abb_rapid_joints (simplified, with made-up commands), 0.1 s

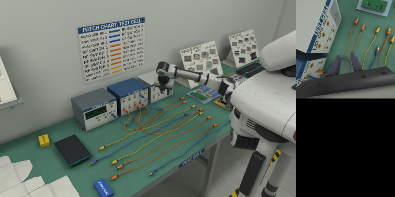R joints 49 93 -82 89 67 -100 93, 849 -126 935, 23 -36 -90, -84 -54 0, 31. Torso joints 582. Base. Camera -65 755 1666, 66 -54 -52, -62 -78 2
MoveAbsJ [49.1,92.5,-81.7,88.7,66.9,-100.4,92.8], v10, fine, tool0;
g_MoveTo 30.9;
Set_torso [581.7];
Set_base [0.0,0.0,0.0];

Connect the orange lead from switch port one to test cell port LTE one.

MoveAbsJ [51.2,91.8,-82.5,86.5,66.2,-101.8,97.7], v300, fine, tool0;
Set_torso [583.8];
Set_base [0.2,0.0,0.0];
